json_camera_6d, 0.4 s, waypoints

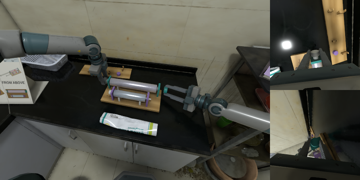R 189 2 712, -74 -30 61, -11 94 33, 39. L -192 -63 764, 1 52 86, 21 -84 50, 38. Base. Head 6 49. Camera 1365, 0 -66 -75
{"right": {"position": [0.189, 0.002, 0.712], "rotation": [0.667, -0.178, 0.724, -0.106, 0.939, 0.328], "gripper": 0.039}, "left": {"position": [-0.192, -0.063, 0.764], "rotation": [-0.978, -0.171, 0.118, 0.207, -0.840, 0.502], "gripper": 0.038}, "base": [0.000, 0.000, 0.000], "head": [0.099, 0.847]}

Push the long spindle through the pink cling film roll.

{"right": {"position": [0.189, 0.002, 0.712], "rotation": [0.667, -0.178, 0.724, -0.106, 0.939, 0.328], "gripper": 0.000}, "left": {"position": [-0.187, -0.062, 0.764], "rotation": [-0.978, -0.168, 0.122, 0.207, -0.840, 0.502], "gripper": 0.000}, "base": [0.000, 0.000, 0.000], "head": [0.100, 0.846]}
